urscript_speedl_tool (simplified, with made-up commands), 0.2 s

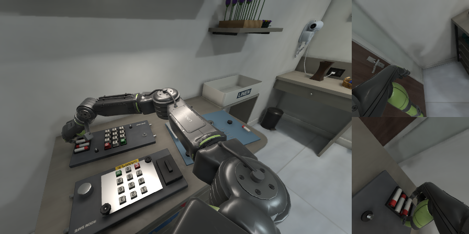R -440 435 429, -15 92 37, -93 0 -38, 30, tips 16 15 124, 14 75 125, 6 45 63, -10 43 56, -22 42 51. L -554 250 -236, 0 100 0, 81 0 -58, 96, tips 15 12 123, 21 -106 124, 4 -106 125, -13 -107 122, -28 -104 102. Base. Head -54 35. Camera 476, 0 58 82, 100 0 0

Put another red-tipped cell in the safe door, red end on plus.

right: speedl(in_tool([-0.003, 0.002, 0.005, 0.00, 0.00, 0.00]), a=5)
right: rq_move(215)
right: set_thumb([-0.008, 0.001, 0.002])
right: set_index([0.000, 0.000, 0.000])
right: set_middle([0.000, 0.000, 0.000])
right: set_ring([0.000, 0.000, 0.000])
right: set_little([0.000, 0.000, 0.000])
left: speedl(in_tool([0.000, 0.000, 0.000, 0.00, 0.00, 0.00]), a=5)
left: rq_move(0)
left: set_thumb([0.000, 0.000, 0.000])
left: set_index([0.000, 0.000, 0.000])
left: set_middle([0.000, 0.000, 0.000])
left: set_ring([0.000, 0.000, 0.000])
left: set_little([0.000, 0.000, 0.000])
set_base([0.000, 0.000, 0.00])
set_head([0.00, 0.00])
